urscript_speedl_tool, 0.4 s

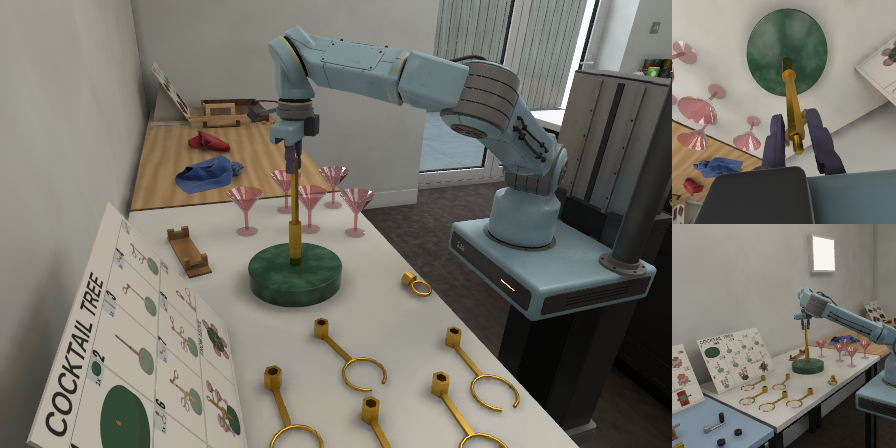R -70 264 819, 0 100 -1, -26 -1 -97, 23. Camera 524, 1 43 90, 100 -3 0

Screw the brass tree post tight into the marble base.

speedl(in_tool([-0.020, 0.010, 0.002, 0.00, 0.00, -2.22]), a=5)
rq_move(174)
